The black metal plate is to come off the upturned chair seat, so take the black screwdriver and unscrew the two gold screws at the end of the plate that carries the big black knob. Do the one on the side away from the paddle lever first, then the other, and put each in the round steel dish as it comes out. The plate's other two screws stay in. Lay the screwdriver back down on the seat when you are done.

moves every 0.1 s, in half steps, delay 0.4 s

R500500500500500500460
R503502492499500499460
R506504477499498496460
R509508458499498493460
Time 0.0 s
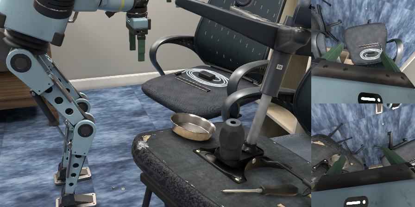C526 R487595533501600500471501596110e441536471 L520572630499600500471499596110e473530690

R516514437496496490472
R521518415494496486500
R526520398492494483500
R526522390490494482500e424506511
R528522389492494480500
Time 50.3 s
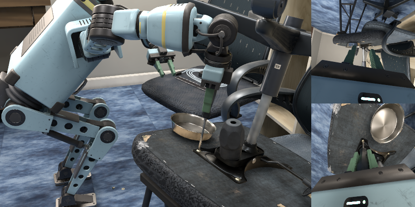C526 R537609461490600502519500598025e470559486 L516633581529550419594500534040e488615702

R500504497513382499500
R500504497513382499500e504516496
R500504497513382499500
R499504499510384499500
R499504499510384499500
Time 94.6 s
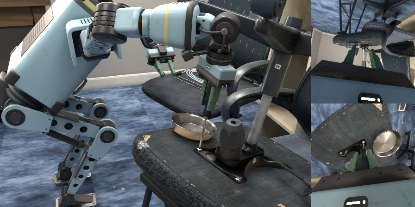C526 R537607461488599500444493582025e472559486 L516633581529550419594500534040e488615702

R503508500514388500500e502522490
R503508500514388500500e503522492
R503508500514388500500e503522492
R501508501514388500500e501520493
R503508503514390500500e503518494
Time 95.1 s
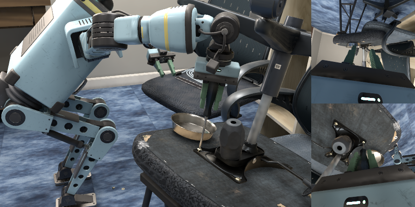C526 R539608460490599498401490491025e471564483 L516633581529550419594500534040e488615702

R500508503510424502500
R499508501504468501500
hold
hold
R500496500
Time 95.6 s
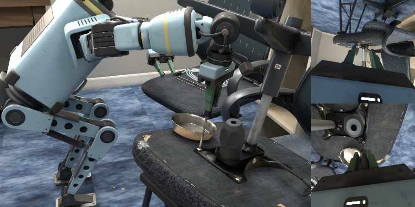C526 R540608461492600500448496414025e472568482 L516633581529550419594500534040e488615702

R501488501500508503500
R500486500494546503500
R499492499490588501500
R496498499489606503500
R494500497489610503500e500480508
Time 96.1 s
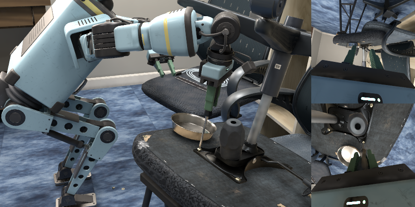C526 R540607461491600500449496414025e472567482 L516633581529550419594500534040e488615702

R494498500487610501500
R494498500486610503500
R496498501487610504500
R496500501489610503500e503480511
R496498504487610501500
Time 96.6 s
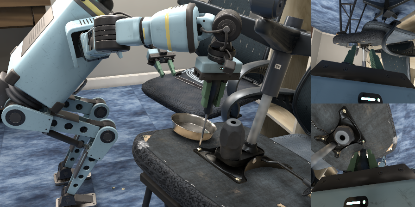C526 R539606460489599499402489481025e472564484 L516633581529550419594500534040e488615702

R496498504486612503500
R499500504489610503500
R499500504489610503500e504478513
R500498506487610501500
R500498506486612503500
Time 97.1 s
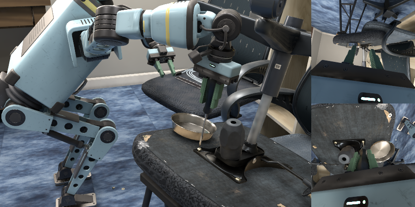C526 R538605461486599500443492582025e473558487 L516633581529550419594500534040e488615702

R501502504489612503500e507480516
R503500503487612501500
R503498503487610501500
R503500503489610503500
R504502501487612504500e511478523
